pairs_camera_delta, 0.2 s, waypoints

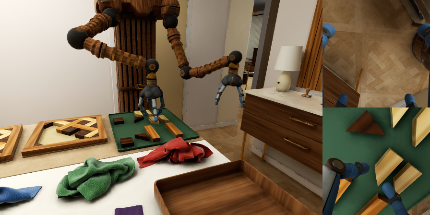R -58 35 1124, -2 95 32, 98 -5 20, 44, tips 0 -32 179, 146 0 158, 0 31 178, -143 0 160. L 462 -48 1243, -1 95 32, -90 13 -41, 195, tips 0 110 179, 110 0 179, 0 -110 179, -110 0 179. Base. Camera 466, 1 -95 -32

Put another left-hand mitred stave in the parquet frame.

R: position x=+42 y=-6 z=+26 rotation rx=+0.3 ry=-4.5 rz=-2.0 grip=+1 thumb thumb_x=+0 thumb_y=+1 thumb_z=+0 index index_x=+0 index_y=+0 index_z=+0 middle middle_x=+0 middle_y=-1 middle_z=+0 ring ring_x=-3 ring_y=+0 ring_z=-3 | L: position x=+0 y=+0 z=+0 rotation rx=+0.0 ry=+0.0 rz=+0.1 | base forward=+0 left=+0 turn_left=+0.0
